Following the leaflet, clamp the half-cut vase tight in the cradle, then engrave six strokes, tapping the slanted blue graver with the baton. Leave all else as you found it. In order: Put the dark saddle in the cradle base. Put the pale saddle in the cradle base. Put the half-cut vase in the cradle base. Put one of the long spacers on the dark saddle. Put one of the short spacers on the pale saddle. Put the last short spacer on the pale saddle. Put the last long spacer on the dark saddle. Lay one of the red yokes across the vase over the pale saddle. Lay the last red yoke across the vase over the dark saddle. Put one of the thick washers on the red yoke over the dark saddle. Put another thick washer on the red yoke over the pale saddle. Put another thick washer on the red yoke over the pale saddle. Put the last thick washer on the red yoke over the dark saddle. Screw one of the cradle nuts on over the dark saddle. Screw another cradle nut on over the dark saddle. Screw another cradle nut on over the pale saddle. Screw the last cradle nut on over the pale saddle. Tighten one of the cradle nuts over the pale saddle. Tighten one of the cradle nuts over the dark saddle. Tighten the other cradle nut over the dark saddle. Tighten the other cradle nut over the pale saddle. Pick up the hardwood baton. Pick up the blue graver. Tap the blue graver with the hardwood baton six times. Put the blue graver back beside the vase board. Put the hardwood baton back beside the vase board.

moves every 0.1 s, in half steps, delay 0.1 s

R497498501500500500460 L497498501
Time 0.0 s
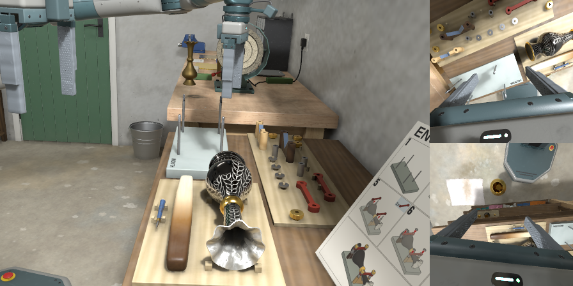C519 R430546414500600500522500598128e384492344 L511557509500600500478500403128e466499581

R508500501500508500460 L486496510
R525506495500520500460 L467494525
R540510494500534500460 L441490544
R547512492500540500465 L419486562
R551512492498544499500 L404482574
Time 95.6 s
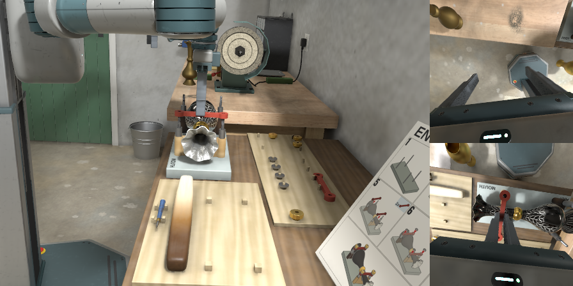C519 R491576517500600500498500600012e484506433 L437546658500600500526500404128e383499720

R498540499
R498542499
R498532499
R498518499
hold
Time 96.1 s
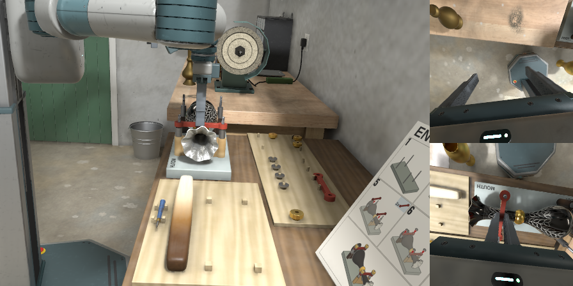C519 R491584517500600500498500600012e485510433 L437546658500600500526500404128e383499720

R498502499
hold
hold
R498500499500500500513
hold
R498498499
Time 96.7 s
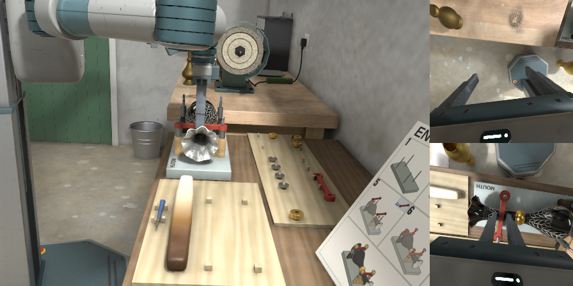C519 R491584517500600500498500600025e485510433 L437546658500600500526500404128e383499720

R498482499
R498460499e499474497
R499434497
R501416498
R514424490500508500500
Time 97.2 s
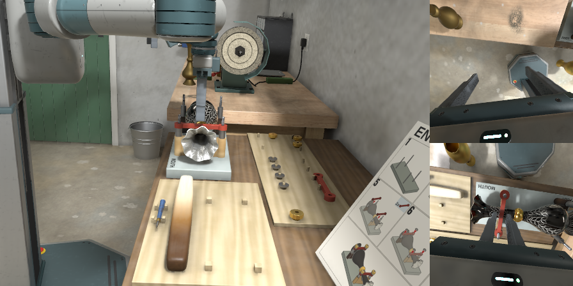C519 R491575517500600500498500600025e484505433 L437546658500600500526500404128e383499720

R534446480500518500516
R555474467500530500500
R570492460500538500500
R579502457500544500500
R583506453500546500500e488504486
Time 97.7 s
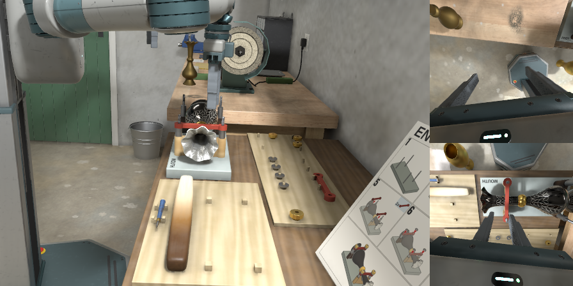C519 R503569511499600500520500598041e481504429 L437546658500600500526500404128e383499720

R583510452498546499500e491502489
R583510453499544497500
R581516453499544497500
R580520455501546498500
R578526454501546498500
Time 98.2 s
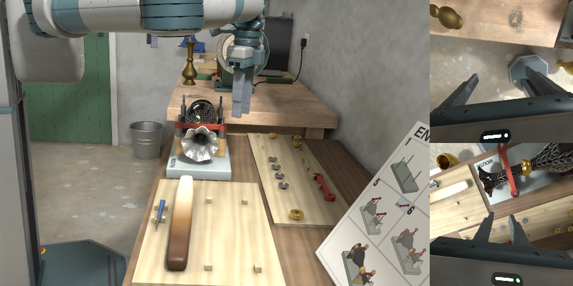C519 R523572500499600500554500584041e479505427 L437546658500600500526500404128e383499720

R578532456499546497500
R575536457499544497500
R574538459499544497500
R577538458499546497500
R575540457499546497500
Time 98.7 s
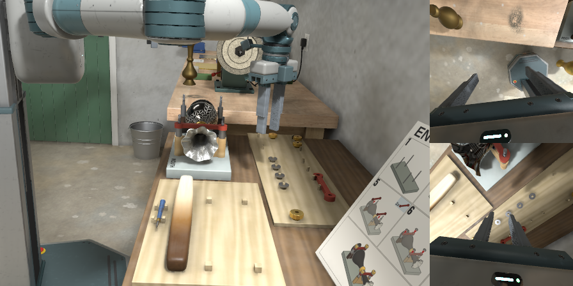C519 R540580491499600500579500561041e481508429 L437546658500600500526500404128e383499720

R575540457501546498500e522514524
R574540459501544498500e521510526
R574540459501544498500
R576538460499544497500
R574538459499546497500
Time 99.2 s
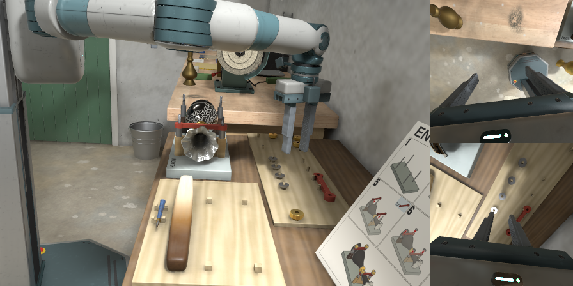C519 R555589483499600500594501534041e486511434 L437546658500600500526500404128e383499720

R572538460499546497500
R566536465499542497500
R559532469499536497500
R547526473499528497500
R535520482499520497500
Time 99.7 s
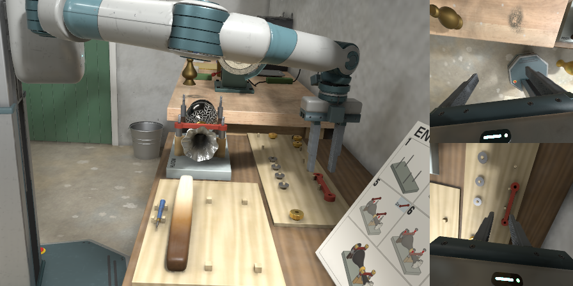C519 R570597474499600500600501503041e491516442 L437546658500600500526500404128e383499720

R520512490501512498500
hold
hold
hold
hold
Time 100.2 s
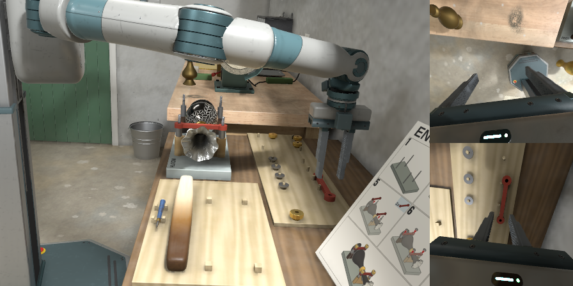C519 R572598474500600500600500500041e492517444 L437546658500600500526500404128e383499720

hold
hold
R497496501
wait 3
R500512500500500500497
R500526500
R500542500500500500497
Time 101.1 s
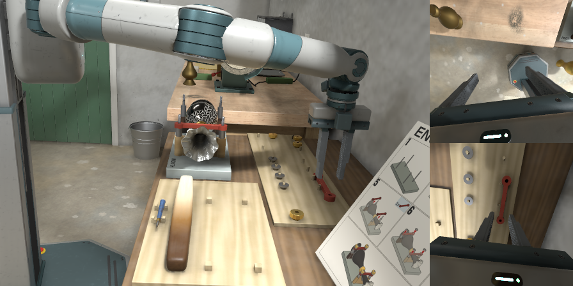C519 R572600474500600500600500500038e493518444 L437546658500600500526500404128e383499720

R498548499500500500497
R498542499498500499497
R497530501498500499497
R497516501500500500497
R498506499500500500497
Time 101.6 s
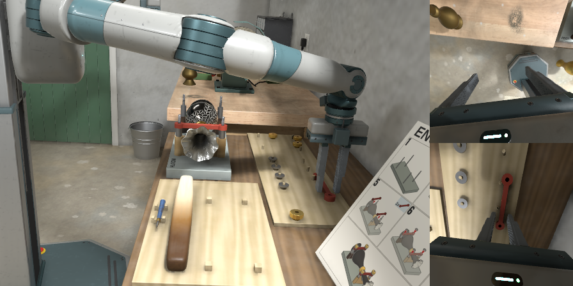C519 R572608474500600500600500500031e493522446 L437546658500600500526500404128e383499720

R498500499501500498497
R498498499501500498497
R496498499500500500497
R498498499500500500497
R497498501500500500497
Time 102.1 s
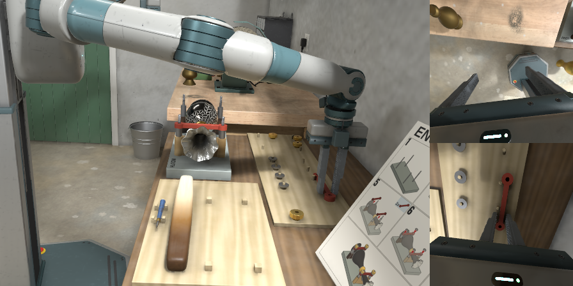C519 R572609474500600500600500500023e493522446 L437546658500600500526500404128e383499720

R498498499500500500497
R498498499500500500497
R498496499500500500497
R497496501500500500497
R498496499500500500497
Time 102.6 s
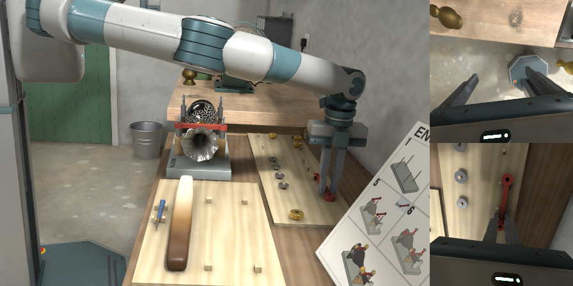C519 R572609474500600500600500500016e493522446 L437546658500600500526500404128e383499720

R498498499500500500497
R498498499500500500497
R498498499500500500497
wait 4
R496478501
R495458503
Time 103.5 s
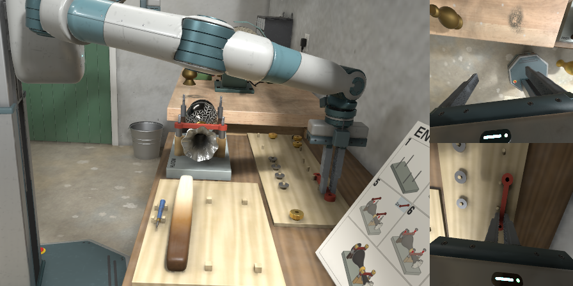C519 R572609474500600500600500500012e493522446 L437546658500600500526500404128e383499720

R482432517500508500500
R465418537500518500500
R443416557500528500500
R431422570500536500500e487458475
R424430578500540500500e487462481
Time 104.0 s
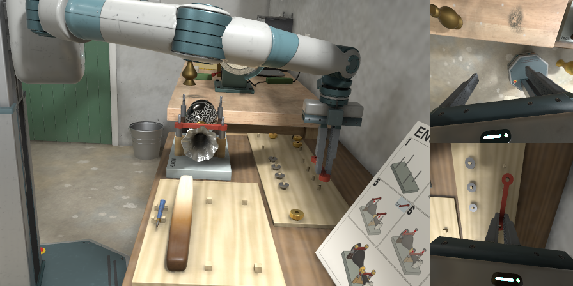C519 R564593482500600500599500486012e490514440 L437546658500600500526500404128e383499720

R421432581502542501500e493462489
R420434583501542503500e497470497
R419432585501542503500e499468502
R418432583501542503500
R419434585502542501500
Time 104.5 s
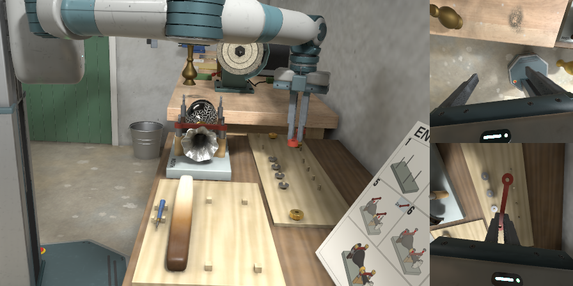C519 R549580498501600500591499459012e489506438 L437546658500600500526500404128e383499720

R418442585501542503500
R414450590501542503500
R411466591501542503500
R410478595500542500500
R408490594499542502500
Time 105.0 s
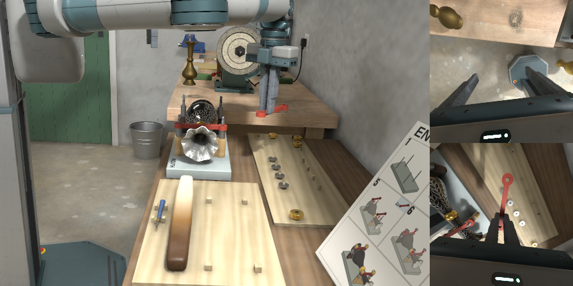C519 R532569517501600500574499433012e491501443 L437546658500600500526500404128e383499720

R408496596501542503500e530484556
R408498594501542503500
R408498594502542501500
R408498594502542501500
R410498595502542501500
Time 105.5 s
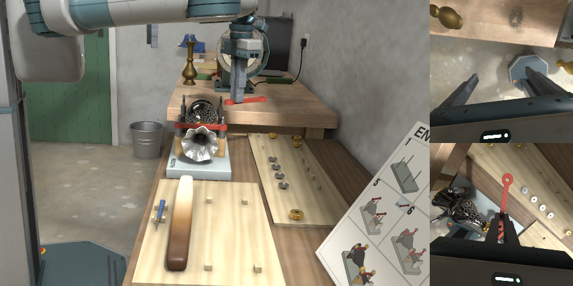C519 R511569540501600500547499411012e498498456 L437546658500600500526500404128e383499720

R411498593502542501500
R409498592502542501500e529484598
R411498591501540503500e526480601
R414498588499538502500
R424500576499534502500
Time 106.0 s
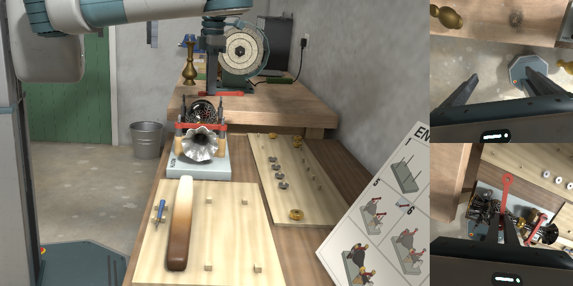C519 R492569560500600500518499402012e504494477 L437546658500600500526500404128e383499720

R435500563502530501500
R454504544502522501500
R470506526502514501500
R484506511
R492504504
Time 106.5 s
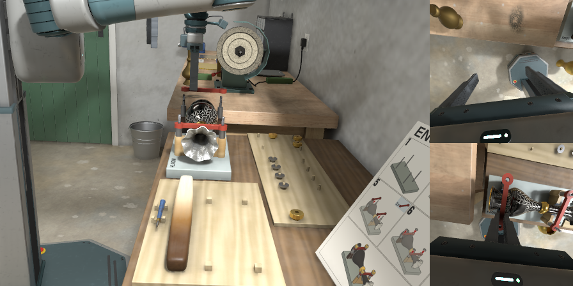C519 R483570570500600500502500400012e506493489 L437546658500600500526500404128e383499720

hold
hold
hold
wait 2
R499498496
R498498493
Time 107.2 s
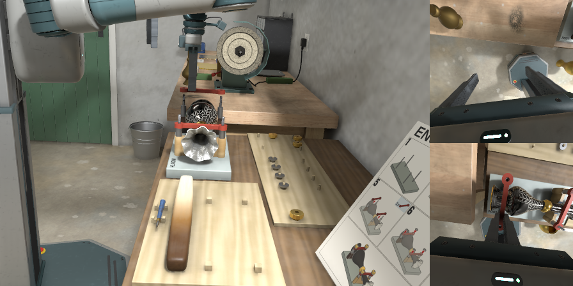C519 R482570570500600500502500400012e506494489 L437546658500600500526500404128e383499720

hold
hold
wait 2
R501504498
R501510498
R501514498
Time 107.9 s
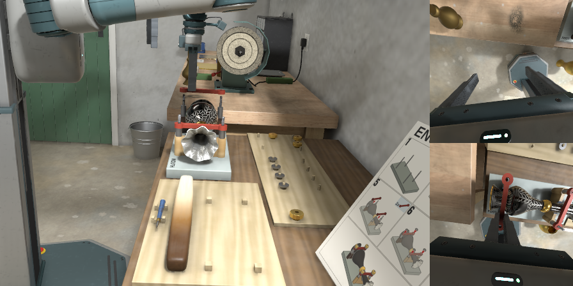C519 R483571570500600500502500400012e506494489 L437546658500600500526500404128e383499720

R498512499
R498512499
R498514499
R499524497
R499534497
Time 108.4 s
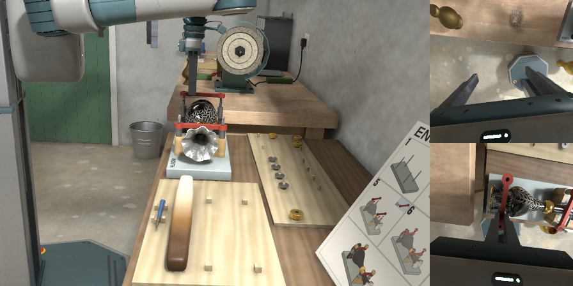C519 R483574570500600500502500400012e506497489 L437546658500600500526500404128e383499720

R499536496
R499530497
R499516497
hold
hold
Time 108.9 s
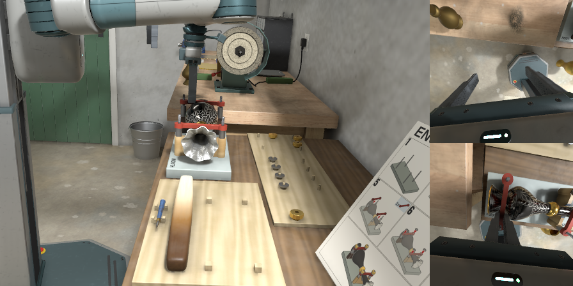C519 R483580570500600500502500400012e507501489 L437546658500600500526500404128e383499720

hold
R499500497500500500506
hold
hold
hold
R499486497
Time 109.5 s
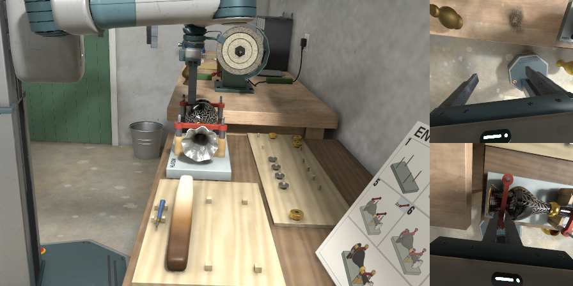C519 R483580570500600500502500400018e507501489 L437546658500600500526500404128e383499720

R499466497
R508444490e493462489
R525430476e489454469
R552440458
R579466438
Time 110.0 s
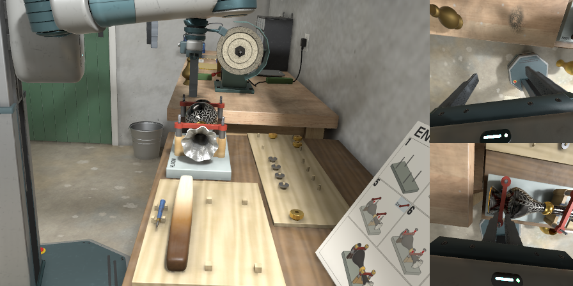C519 R487570567500600500502500400018e505494484 L437546658500600500526500404128e383499720

R598490425500500500528
R609504418
R612508417
R609510418
R606520419
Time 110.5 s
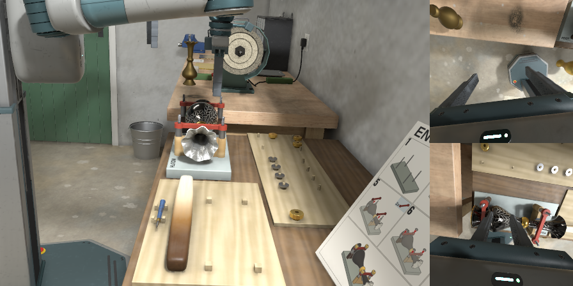C519 R509570550499600500502500400046e502497466 L437546658500600500526500404128e383499720

R602538420e484526446
R596558424
R590576431
R583586439
R578592441
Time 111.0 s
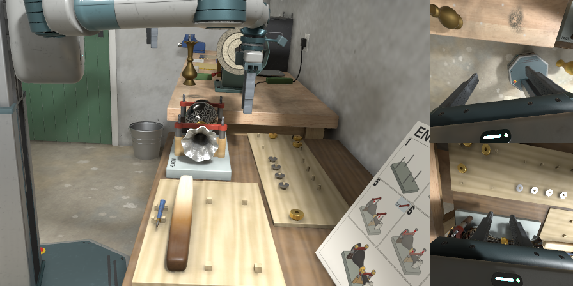C519 R528580536499600500502500400046e499505457 L437546658500600500526500404128e383499720

R571584445
R564570452
R551554460
R537536470
R523520480
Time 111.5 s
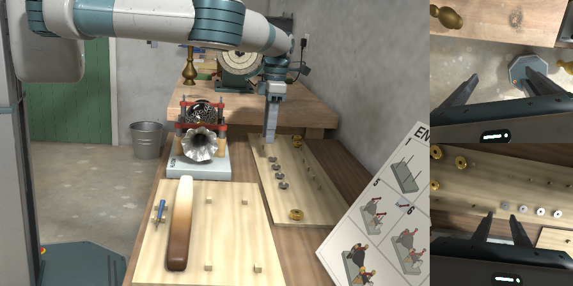C519 R543597525499600500502500400046e498513455 L437546658500600500526500404128e383499720

R511508491
hold
hold
hold
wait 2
R497498501
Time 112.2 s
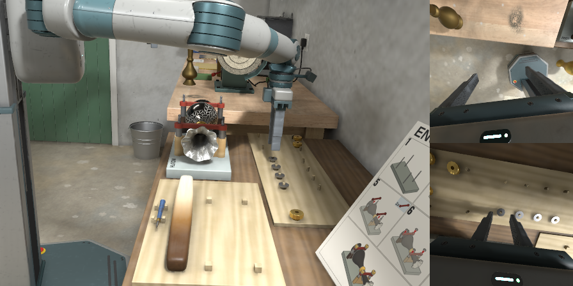C519 R545599524500600500502500400046e498514455 L437546658500600500526500404128e383499720

hold
hold
hold
R500512500500500500497
R502526501
R502540501500500500497
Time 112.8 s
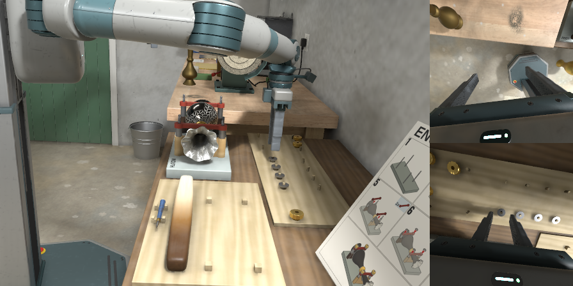C519 R545601525500600500502500400042e499515455 L437546658500600500526500404128e383499720

R500544500501500498497e502518507
R498538499501500498497
R498528499
R498514499
hold
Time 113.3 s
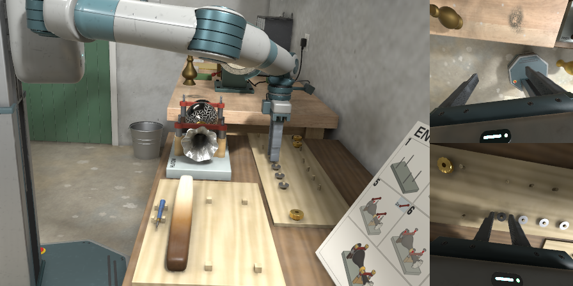C519 R545608525500600500502500400039e499518457 L437546658500600500526500404128e383499720

hold
R498498499500500500497
hold
R498498499500500500497
hold
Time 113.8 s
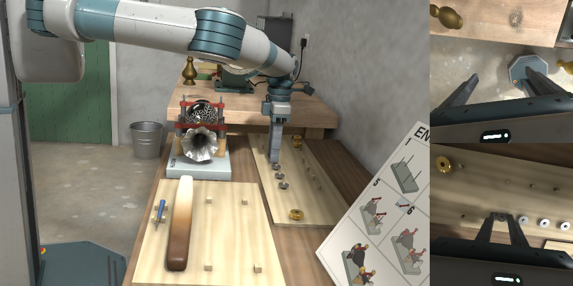C519 R545608525500600500502500400033e499518457 L437546658500600500526500404128e383499720

R499498497500500500497
hold
R499498497500500500497
hold
R498498499500500500497
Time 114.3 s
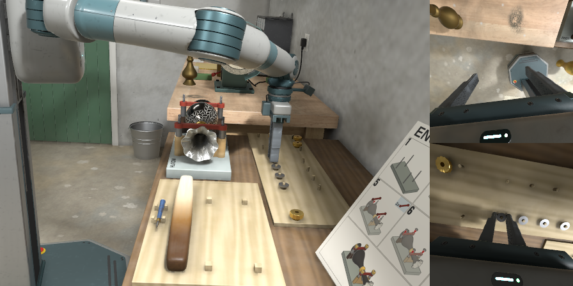C519 R545608524500600500502500400027e499518457 L437546658500600500526500404128e383499720

hold
R498498499500500500497
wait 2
R498480499
R495460503
R483434520
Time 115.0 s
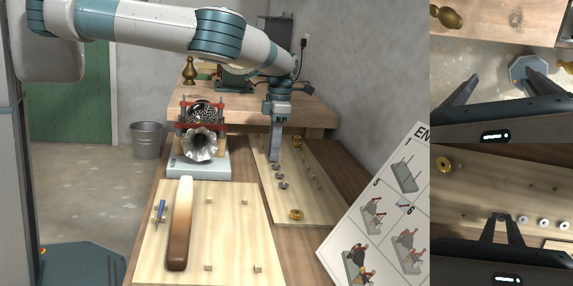C519 R545606525500600500502500400026e499517456 L437546658500600500526500404128e383499720

R467418537
R450412555
R440414567
R435418571e512456533
R432418572e513454538
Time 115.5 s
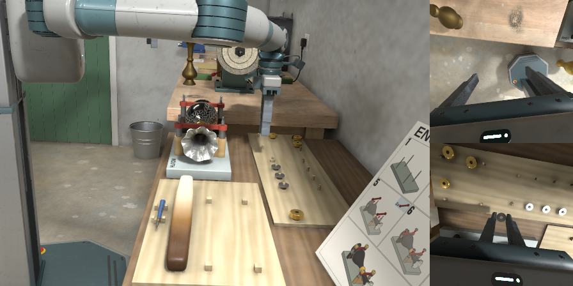C519 R535588536501600500502500400026e500509460 L437546658500600500526500404128e383499720

R434418573e513450544
R431422574
R430432580
R426442583
R423460586
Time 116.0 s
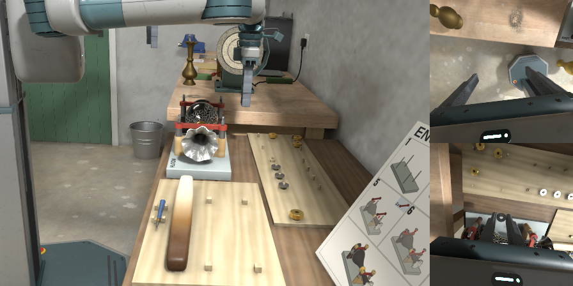C519 R521573553501600499502499400026e503499470 L437546658500600500526500404128e383499720

R424478584
R431492574
R442498561
R458502543
R472506527
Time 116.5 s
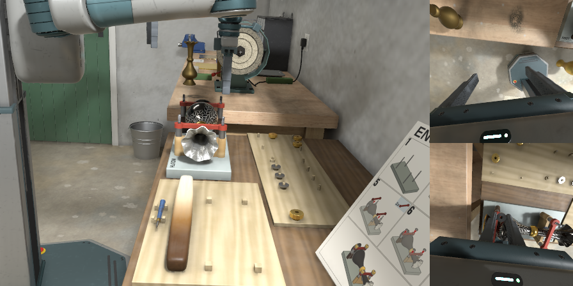C519 R508570569500600499502499400026e506497484 L437546658500600500526500404128e383499720

R486506512502500501500
hold
hold
hold
hold
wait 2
